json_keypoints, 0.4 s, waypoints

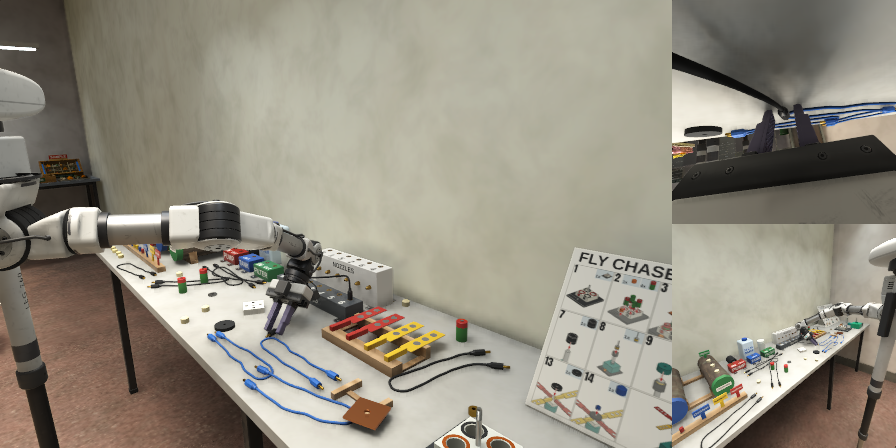R 677 222 16, -41 -57 -71, 81 -58 0, 28. Base. Camera 784 -798 504, 6 97 -22, 100 -7 -4
{"arm": {"points": [726.4, 290.9, 100.4, 657.6, 235.8, 15.6, 696.4, 208.1, 15.5]}, "base": [0.0, 0.0, 0.000]}

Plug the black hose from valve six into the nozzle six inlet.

{"arm": {"points": [726.2, 291.0, 99.7, 668.7, 227.9, 14.8, 685.0, 216.3, 14.8]}}
